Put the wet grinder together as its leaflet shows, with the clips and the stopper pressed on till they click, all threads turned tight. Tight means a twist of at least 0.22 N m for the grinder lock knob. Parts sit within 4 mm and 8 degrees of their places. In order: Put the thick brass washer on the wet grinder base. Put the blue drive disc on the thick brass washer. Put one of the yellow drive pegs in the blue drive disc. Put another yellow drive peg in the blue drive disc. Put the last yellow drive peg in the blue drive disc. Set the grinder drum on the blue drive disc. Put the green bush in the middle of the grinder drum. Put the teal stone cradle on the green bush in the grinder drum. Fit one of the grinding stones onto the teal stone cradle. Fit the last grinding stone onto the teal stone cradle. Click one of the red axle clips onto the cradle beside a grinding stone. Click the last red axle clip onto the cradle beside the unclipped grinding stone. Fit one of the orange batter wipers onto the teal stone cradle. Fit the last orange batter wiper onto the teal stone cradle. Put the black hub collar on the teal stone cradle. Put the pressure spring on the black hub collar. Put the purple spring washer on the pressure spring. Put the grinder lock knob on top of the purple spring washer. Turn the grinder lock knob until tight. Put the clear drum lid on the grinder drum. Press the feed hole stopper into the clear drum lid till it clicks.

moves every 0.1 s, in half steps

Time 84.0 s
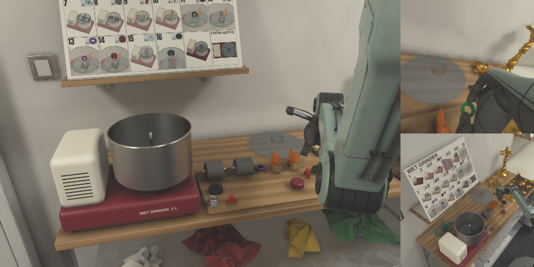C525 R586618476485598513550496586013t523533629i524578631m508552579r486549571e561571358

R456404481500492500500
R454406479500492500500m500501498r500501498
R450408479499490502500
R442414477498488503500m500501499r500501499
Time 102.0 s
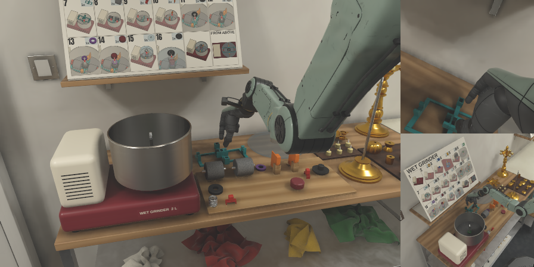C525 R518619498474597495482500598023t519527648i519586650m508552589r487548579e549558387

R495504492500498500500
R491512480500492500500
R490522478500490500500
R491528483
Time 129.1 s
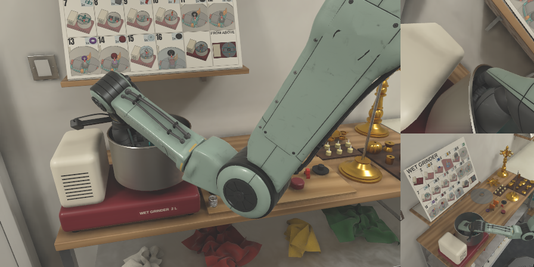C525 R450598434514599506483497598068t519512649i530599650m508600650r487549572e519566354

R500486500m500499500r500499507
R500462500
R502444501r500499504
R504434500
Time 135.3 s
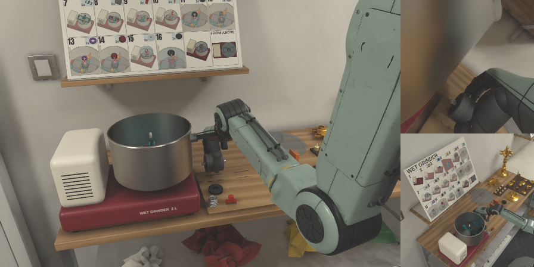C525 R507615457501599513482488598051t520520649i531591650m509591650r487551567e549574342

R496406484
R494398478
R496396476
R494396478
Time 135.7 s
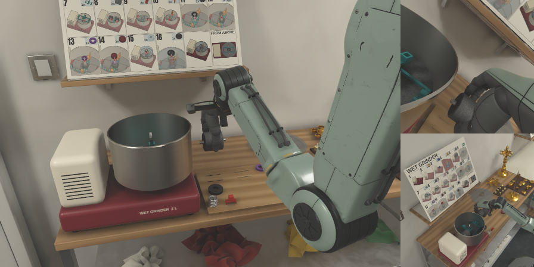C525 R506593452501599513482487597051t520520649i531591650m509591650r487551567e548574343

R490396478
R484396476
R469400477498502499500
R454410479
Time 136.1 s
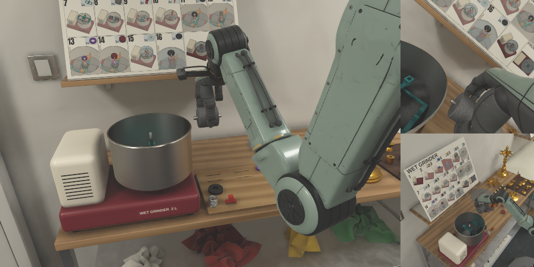C525 R501572447501599513482487598051t520520649i531591650m509591650r487551567e543573350

R430434484
R412462487
R406494481
R414518472
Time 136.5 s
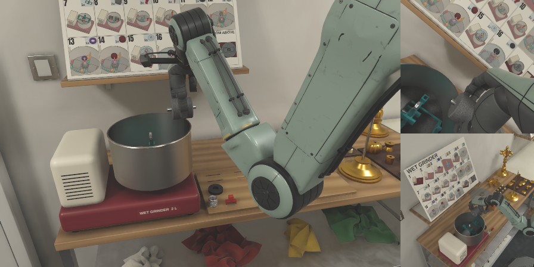C525 R482567443502599512483488598051t520520649i531591650m509591650r487551567e533570357

R441530470
R469528474
R489516484
hold
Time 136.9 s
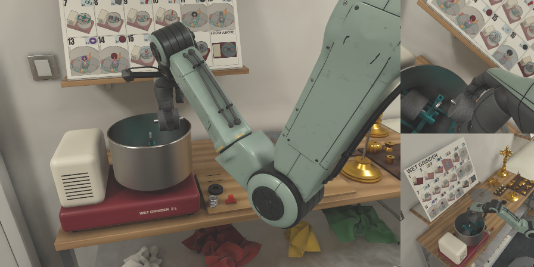C525 R476572438502599513483488598051t520520649i531591650m509591650r487551567e532570353

R502498501
hold
R500500500
R500520500501502498500
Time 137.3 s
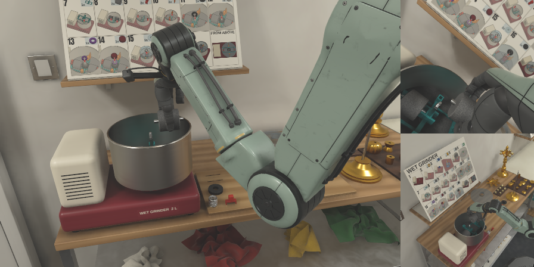C525 R476573439502599513483488598051t520520649i531591650m509591650r487551567e532571353

R500542500500504496500
R500556500
R501560498
R501550498
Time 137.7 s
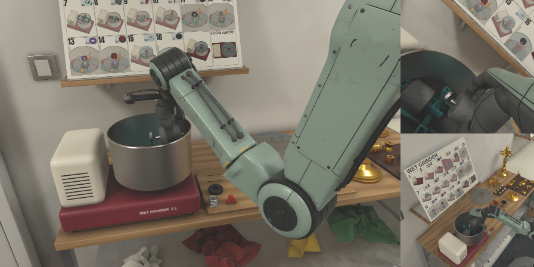C525 R476586439504599512484489598051t520520649i531591650m509591650r487551567e536572349

R501534498
R501526498
R501526498
R501528498
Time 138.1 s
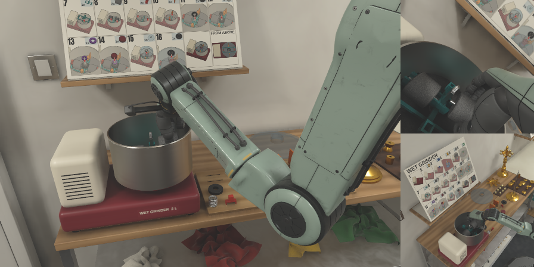C525 R475591439504599513484487598051t521520649i531591650m509591649r487551567e538573346

R503532499
R507534500t502532492m498485497
R507538500
hold
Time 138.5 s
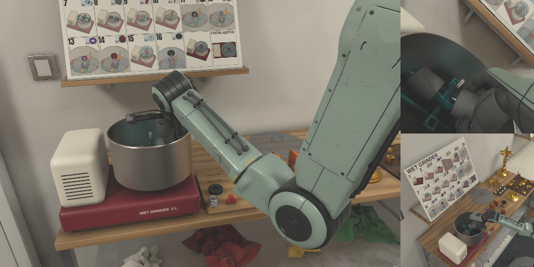C525 R476597438504599513484488598032t520533646i531587649m507582648r487551567e539573345

R502514501t501528493i498480496m500485496
Rt502519495i498480496m501490498
hold
R499494497t503521494i498481496m500492498
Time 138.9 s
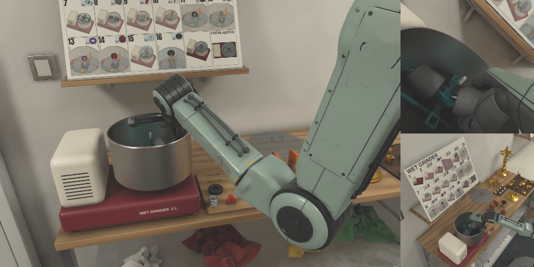C525 R476598438504599513484488598024t519535646i531582649m508575647r487551567e540573344

R498484499t504523493i498481495m500493498
R499470502
R502456501
R507446500
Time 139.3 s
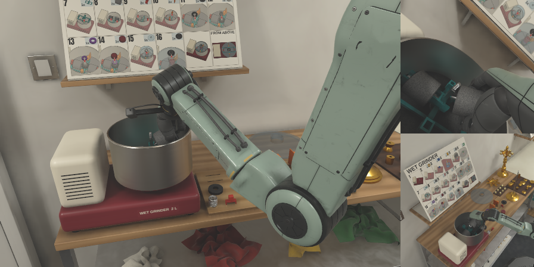C525 R476591439504599513484488598023t519535646i531582649m508574647r487551567e538573346

R506432501
R504422500
R502418501
R508422502
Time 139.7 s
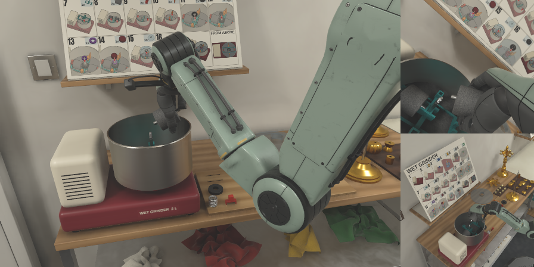C525 R477574439504599513484488598023t519535646i531582649m508574647r487551567e534571351

R528440512499500502500
R552466522
R573498530
R583528533501500503500
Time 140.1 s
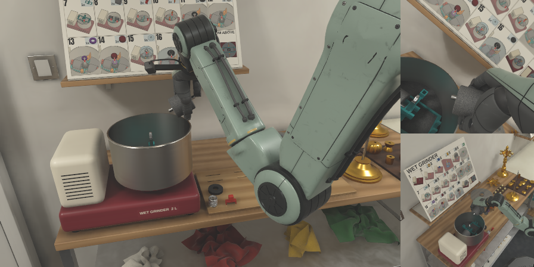C525 R490570444503599512484488598023t519535646i531582649m508574647r487551567e535571354

R584550531
R580562529499502502500t505524493m499495498
R576568529501502503500
R574572528
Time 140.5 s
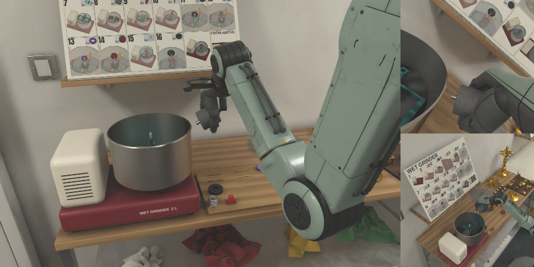C525 R507585451500599512485488598023t519536646i531582649m508573647r487551567e545573348

R572574527501500503500
R571576526
R568578527
R565580525502502501500
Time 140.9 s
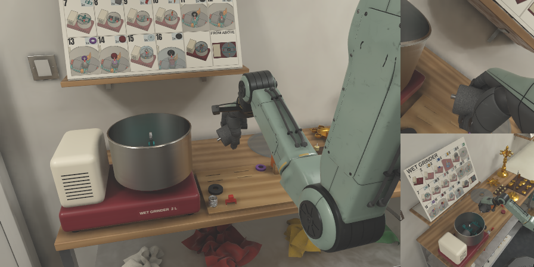C525 R523602458499599511485489598018t519538646i531581649m507571646r487551567e550574342

R558584523
R552584522t505521494i497480495m500498500
R537570515502500501500
R523550509
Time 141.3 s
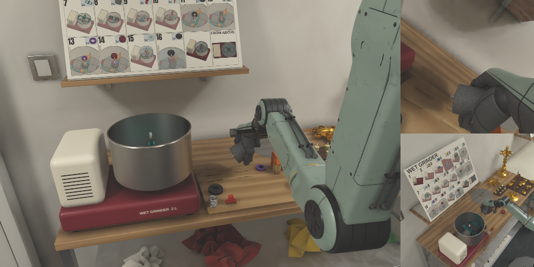C525 R533620462498599511485488598016t520539646i530580649m507569646r487551567e552575341

R510524503
R503506499
hold
hold
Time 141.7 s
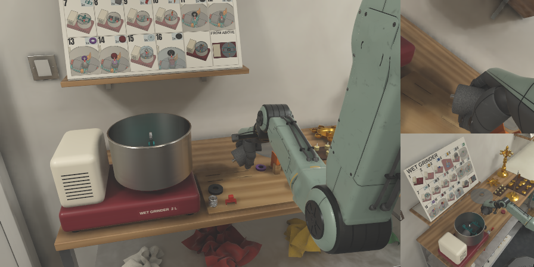C525 R534622462498599512485488598016t520539646i530580649m507569646r487551567e552575341

R500500500499500506500
R500506500497498512500t504522493m500501501
R500508500498498515500
R502508501499498518500
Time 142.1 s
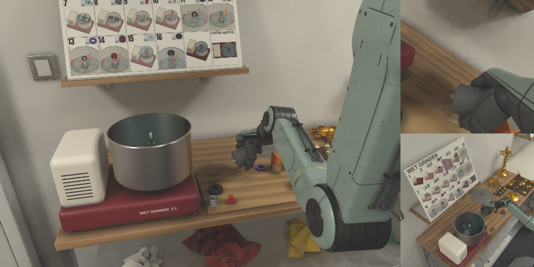C525 R533624462489599510485488598017t519539646i530580649m507570647r487551567e552575341

R502508501499498518500
R500508500497498517500
R502508501497498517500
R502510501498498515500
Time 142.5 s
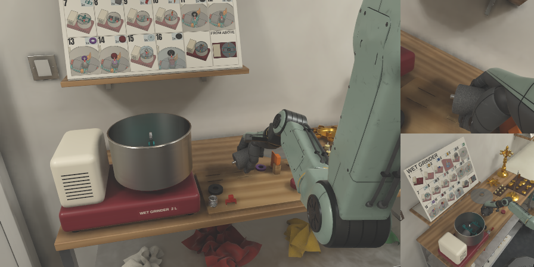C525 R533626462476597508485488598017t519539646i530580649m507570647r487551567e553574342

R500512500498500511500
R501516498t504516495i499486496
R501510498t501506499i500495499
Rt500499500i499500500
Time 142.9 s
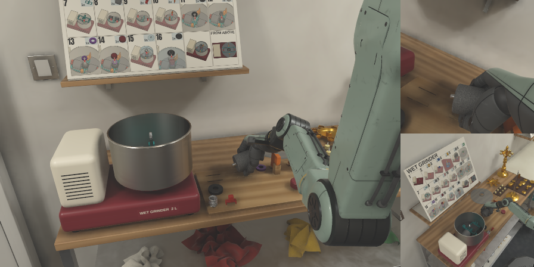C525 R533629462473596508486488598018t520539646i531582649m507570647r487551567e554574343

Ri499500500m500501500
Rt500498500m500502500
Ri500499500
Rt500496501i500501500m500503500
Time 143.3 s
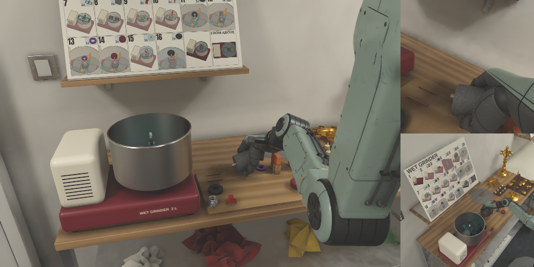C525 R533629462473596508486488598020t520538646i530584649m507572647r487551567e554574343

hold
Rt499495501i500499499
Rt499489502i500503500m500507501r500499503
Rt499484503i500505500m500512502r500497507
